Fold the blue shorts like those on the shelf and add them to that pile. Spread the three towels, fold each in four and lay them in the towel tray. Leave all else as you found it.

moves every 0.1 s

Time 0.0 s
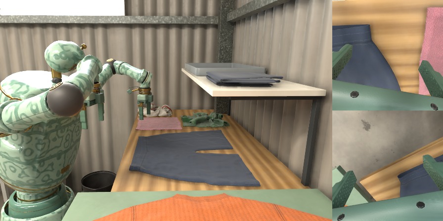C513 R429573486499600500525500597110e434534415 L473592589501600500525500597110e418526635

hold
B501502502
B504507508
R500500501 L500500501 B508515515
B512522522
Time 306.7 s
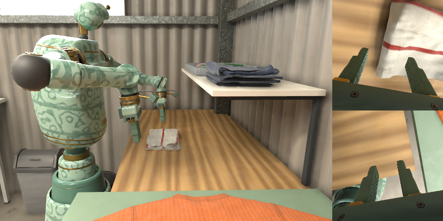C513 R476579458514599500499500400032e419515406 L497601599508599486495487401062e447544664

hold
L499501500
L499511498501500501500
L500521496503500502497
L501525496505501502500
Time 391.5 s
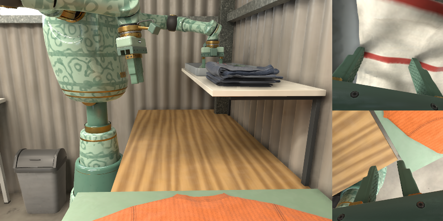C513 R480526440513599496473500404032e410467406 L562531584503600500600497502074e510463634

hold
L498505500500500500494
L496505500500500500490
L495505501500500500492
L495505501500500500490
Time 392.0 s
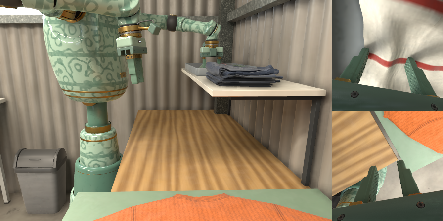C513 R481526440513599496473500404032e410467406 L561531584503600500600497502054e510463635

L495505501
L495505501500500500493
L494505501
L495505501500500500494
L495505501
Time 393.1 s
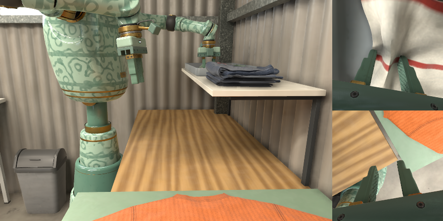C513 R481526440513599496473500404032e410467406 L558531584504600500600496502036e508462638

L497503501500500496500
L497500501501500491500
L498499501501500490500
L499499502500500491492
L497500501500500493500
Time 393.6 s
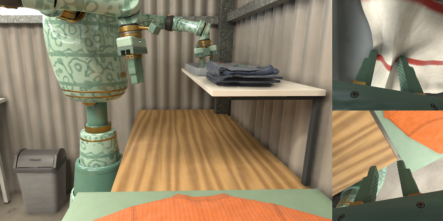C513 R481526440513599496473500404032e410467406 L557530584519598500598481502027e506462642

L496501501500500494490
L495501500500500494492
L494501500500500493490
L494501501500500492500
L495501501500500492493e496499506
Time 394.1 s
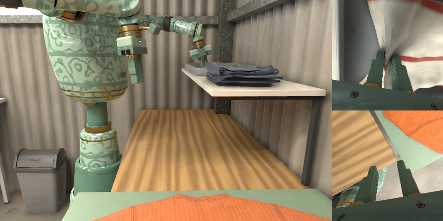C513 R481526440513599496473500404032e410467406 L555530584532595501595468502006e504463646

L495501501500500492493
L495502500500500493500
hold
hold
hold
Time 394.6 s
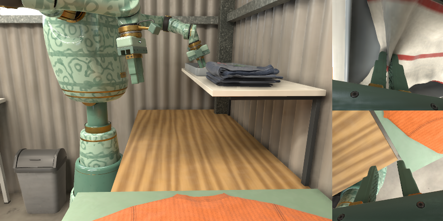C513 R481526440513599496473500404032e410467406 L553530584539592500592461502006e502462648

L500497501
L501492501
L502488500
L502486500
L505482500500500499500
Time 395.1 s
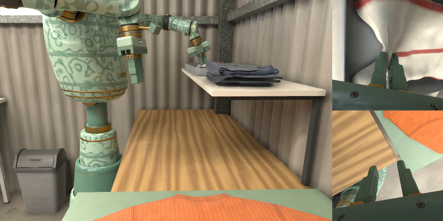C513 R481526440513599496473500404032e410467406 L554524584539592501592461502006e502460648

L508479500
L510477500500500499500
L511477500500500498500
L511479500500500498500
L511482500500500497500
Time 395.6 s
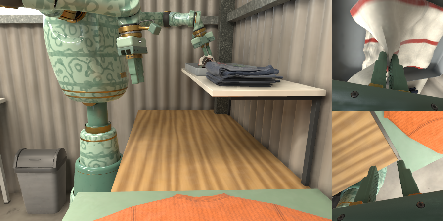C513 R481526440513599496473500404032e410467406 L560513584542591500591458502006e502456647

L512482500500500497500
L512483500500500497500
L513483500500500496500
L511483500
L506489501500500498500
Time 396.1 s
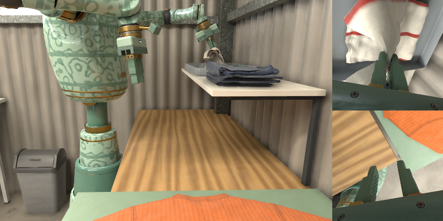C513 R481526440513599496473500404032e410467406 L566504584546589500589454502006e503453646

hold
hold
L500500500
hold
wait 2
L506498500
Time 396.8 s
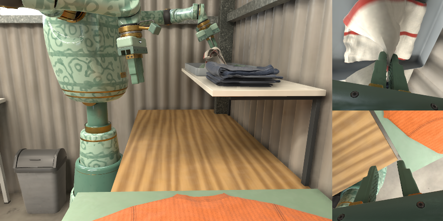C513 R481526440513599496473500404032e410467406 L567503584547588500588453502006e503453646

L514497500500500499500
L517497500
L516497500500500499500
L515499501
L515502500500500500500
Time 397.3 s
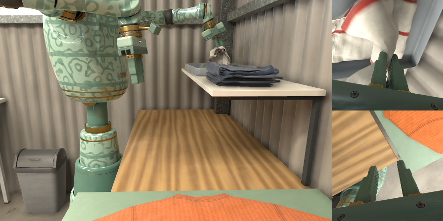C513 R481526440513599496473500404032e410467406 L575502584548588501588452502006e505454642

L515503500
L514503500500500501500e504499492
L510506500500500503500
L506508500500500505500
L504510500500500507500
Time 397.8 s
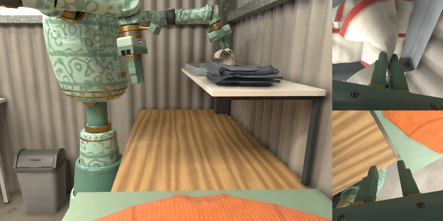C513 R481526440513599496473500404032e410467406 L582506584543590500590457502006e508454637

L503510501500500507500
L498511500500500508500
L492511500500500510500
L490511500500500511500
L489511500500500511500
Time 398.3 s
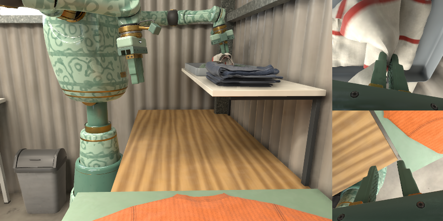C513 R481526440513599496473500404032e410467406 L580512584526596500596474502006e511456632

L487511500500500512500
L485511500500500513500
L485510500500500514500
L485509500500500514500
L485509500500500513500
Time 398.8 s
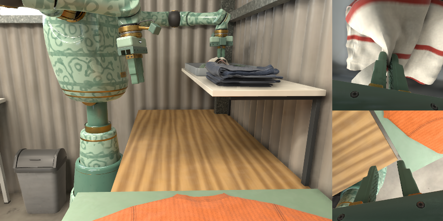C513 R481526440513599496473500404032e410467406 L572518584502600500600498502006e513458627

L486508500500500512500
L487507500500500511500
L487507500500500511500
L490509500500500512500
L493509500500500512500
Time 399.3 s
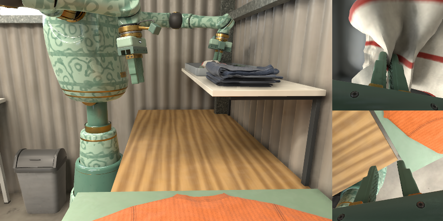C513 R481526440513599496473500404032e410467406 L566522584482598500598518502006e515461621

L496506500500501508500
hold
hold
hold
hold
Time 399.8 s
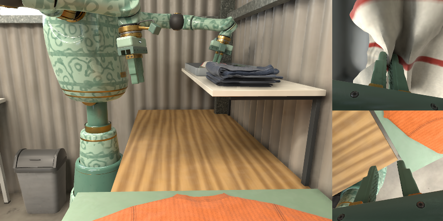C513 R481526440513599496473500404032e410467406 L564524584472596500596528501006e516463617

hold
L500500501
L500500501
hold
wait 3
L500505500500499498500
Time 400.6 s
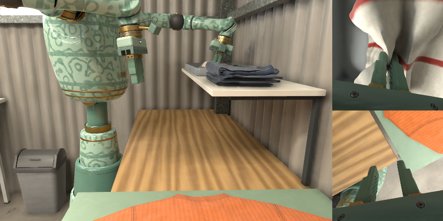C513 R481526440513599496473500404032e410467406 L565525584473596500596527501006e516463617

L500510500500499496500
L499511501500500491500
L500510501500500486500
L500509501500500484500e492498528
L499509501500500485510e493497523
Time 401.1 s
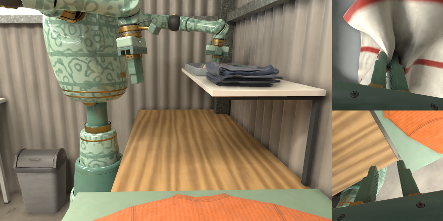C513 R481526440513599496473500404032e410467406 L565529584492600500600508502006e513463628

L497506500500500490500
L496502499499500495512
L494502499
L493501500500500500512
L492502501
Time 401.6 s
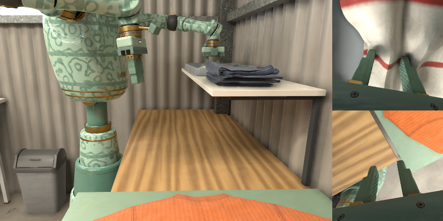C513 R481526440513599496473500404032e410467406 L562531584503600500600497502040e510462634

L492502501500500500512
L492502501
L493502501500500501512
L492502500
L493502500500500501510
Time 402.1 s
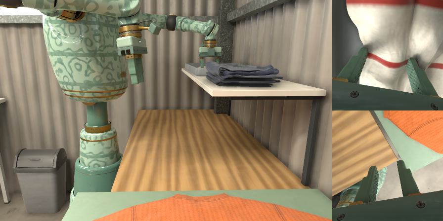C513 R481526440513599496473500404032e410467406 L559531584503600500600497502074e509462637

L493501501
L493501501
hold
hold
hold
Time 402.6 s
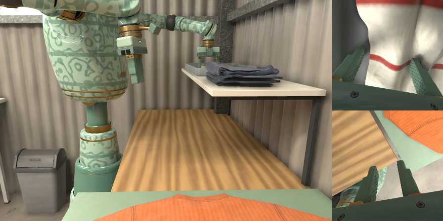C513 R481526440513599496473500404032e410467406 L557531584503600500600497502074e508462638

L499490501
L501480501500500501466
L508484500500500498500
L516494500501500495460
L517500500500500493500
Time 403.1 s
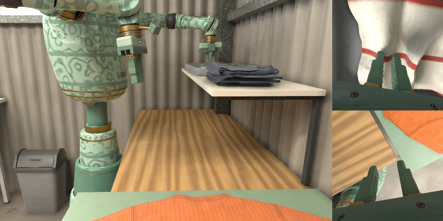C513 R481526440513599496473500404032e410467406 L560525584506600500600494502013e509459637

L514502500500500492500
L507506500500500493500
L502510500500500496500
L500511500
L500511501500500500511
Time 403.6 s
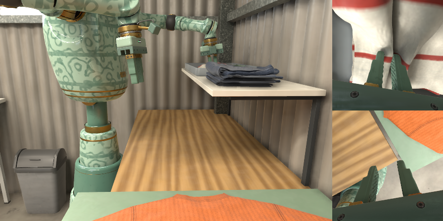C513 R480526440513599496473500404032e410467406 L564528584516599500599484502013e508462638

L502511502
L504506501500500502513
L505504500500500503500
L505503500500500504510
L506503500500500503500
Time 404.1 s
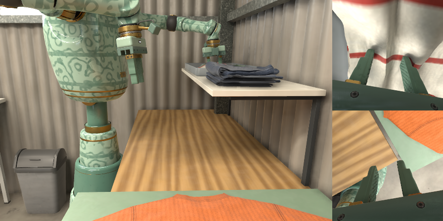C513 R481526440513599496473500404032e410467406 L567530584511599500599489502044e510463635

L506503501500500503510
L506503501
L506502501500500502510
L506502501
L506502500500500501510
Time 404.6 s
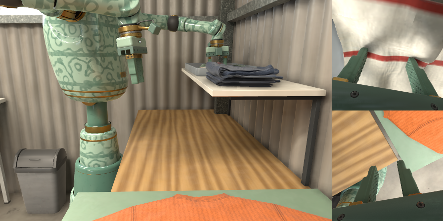C513 R481526440513599496473500404032e410467406 L570530584507600500600493502073e511463631

L505502500
L505502500500500500510
L506502500500500500500
L506502500500500500510
L507502501500500500500
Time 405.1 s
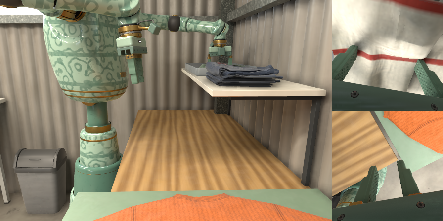C513 R481526440513599496473500404032e410467406 L573530584505600500600495502094e513464628

L506502501500500500510
L506502500
L506502500500500500506
L506502500
L504501500
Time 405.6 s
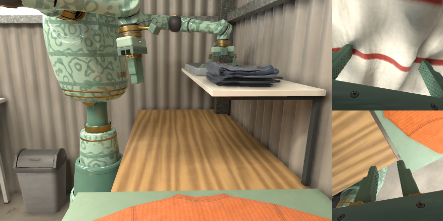C513 R481526440513599496473500404032e410467406 L576530584504600500600496502110e514465624

hold
hold
hold
L501488500
L501477500500500499460
L499482500500500498460
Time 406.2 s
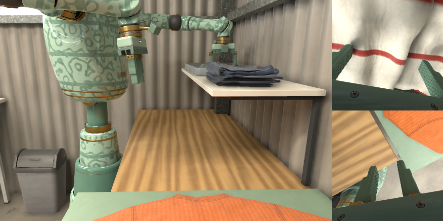C513 R481526440513599496473500404032e410467406 L576525584505600500600495502096e514462625

L496494500500500498460
L491501501500500499460
L488504501500500501466
L491509500500500502500
L496514500500500503500e501504497
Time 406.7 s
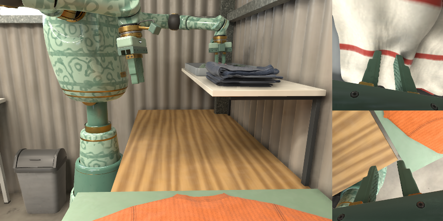C513 R481526440513599496473500404032e410467406 L572526584505600500600495502022e512462629

L499515500e502504495
L500513500500500501508
L502508500500500501500
L503504500500500501510
L504504500
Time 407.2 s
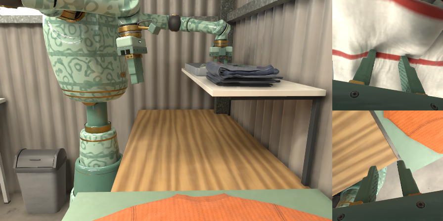C513 R480526440513599496473500404032e410467406 L573530584502600500600498502038e513464626

L504504501500500500508
L505503501
L505503501500500500509
L506504501
L505503501500500500508
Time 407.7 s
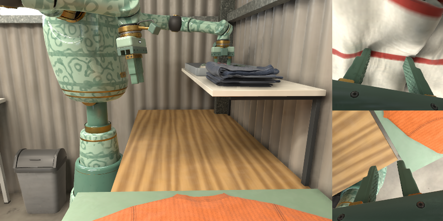C513 R480526440513599496473500404032e410467406 L575531584501600500600499502054e514465623

L505503500
L505503500500500500508
L505503501
L505503501501500500508
L506503501
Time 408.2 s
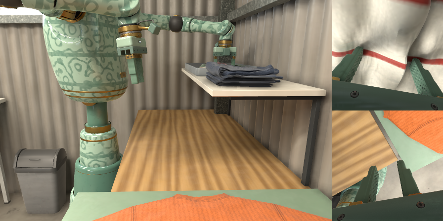C513 R481526440513599496473500404032e410467406 L578531584500600500600500502078e515465620

L505503500500500499508
L505503501
L505503501500500500508
L505503501
L505503500500500499508
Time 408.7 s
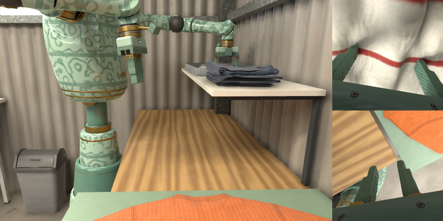C513 R481526440513599496473500404032e410467406 L580531584500600500600500502094e516466616

L506503500
L505503500500500499508
L505503501
L505503501
hold
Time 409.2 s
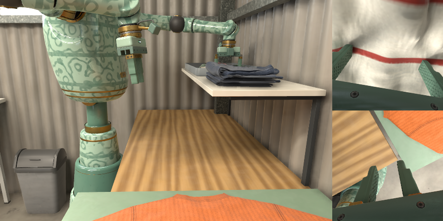C513 R480526440513599496473500404032e410467406 L582531584500600499600500502110e516467613

hold
hold
hold
L502503500
L502502500500500499490
L500491500500500498500
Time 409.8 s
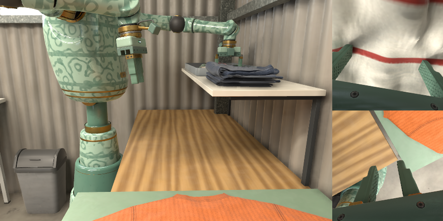C513 R481526440513599496473500404032e410467406 L583531584500600500600500502108e516467612

L497477501500500497490
L492471505500500495494
L487475510501500493488
L485478512500500492500
L486479512500500493494e487484534
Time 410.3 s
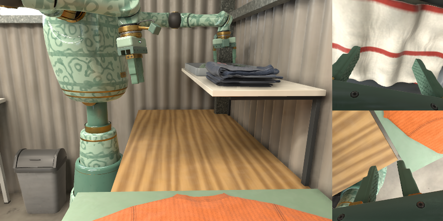C513 R481526440513599496473500404032e410467406 L578518587511599500599489502086e512459629

L486479512500500493500
L486480512500500493493
L486482515500500493500
L486485519500500493493
L486487520500500493500
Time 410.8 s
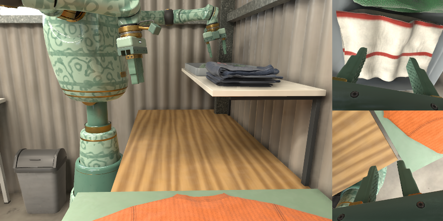C513 R481526440513599496473500404032e410466406 L571508595526597500597474502066e504454645

L486487521500500493494
L486486521500500493500
L487487520500500494500
L491492513500500496500
hold
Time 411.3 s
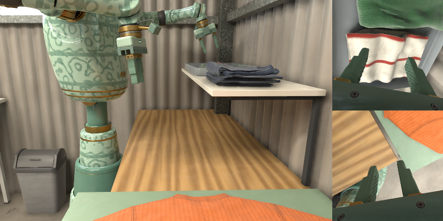C513 R481526440513599496473500404032e410466406 L564501606537593500593463502060e493454658

L500500500
hold
hold
hold
hold
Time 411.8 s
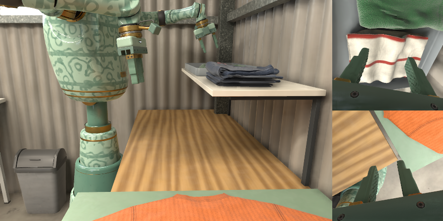C513 R481526440513599496473500404032e410466406 L564501606537593500593463502060e493453658

L499500501
hold
L499499500
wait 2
R500500500500500500506 L484496509500500501503
R500500500500500500515 L469492518500500503506
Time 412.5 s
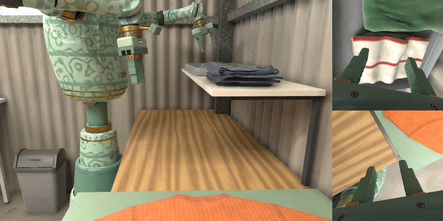C513 R481527440513599496473500404047e410466406 L559500608536593501593464502067e491454660

L463490521500500504500
R498499501500500500508 L463490521500500504504
L463490520500500504500
R500500499500500500509 L463491520500500505503
L462494520500500505500
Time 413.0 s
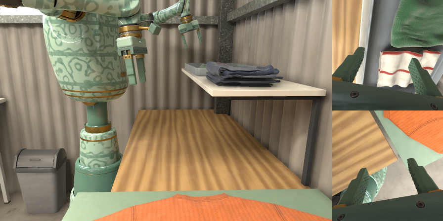C513 R481526440513599496473500404063e410466406 L539495619529596500596471502073e476455671

R500499500500500500508 L460498519500500506503
L460500519500500506500
R500500501500500500508 L460500519500500506504
L459500519500500506500e468513510
L462500517500500506500e470514508
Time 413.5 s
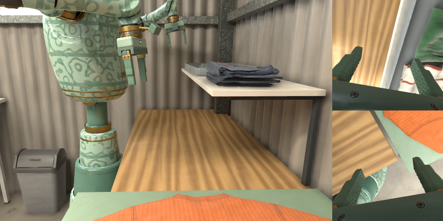C513 R481526440513599496473500404079e410467406 L519495628521598500598479502080e458461678

L477500511e483510503
L492499504
hold
hold
hold
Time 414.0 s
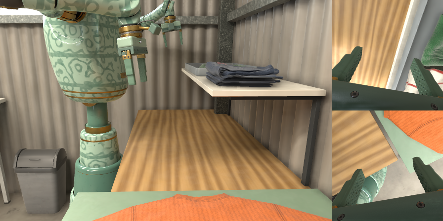C513 R481526440513599496473500404079e410467406 L513495631518598500598482502080e453464679

hold
L500500500
hold
hold
hold
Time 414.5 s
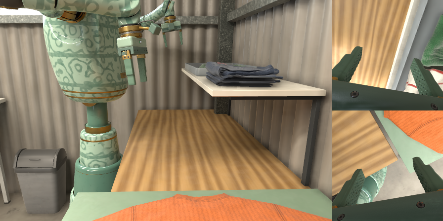C513 R481526440513599496473500404079e410467406 L513495631518598500598482502080e454464679

hold
hold
hold
hold
hold
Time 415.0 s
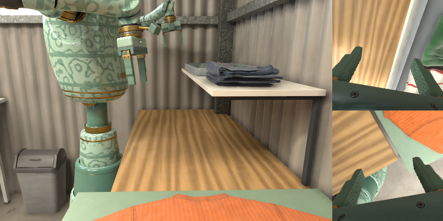C513 R481526440513599496473500404079e410467406 L513495631518598500598482502080e454464679

done
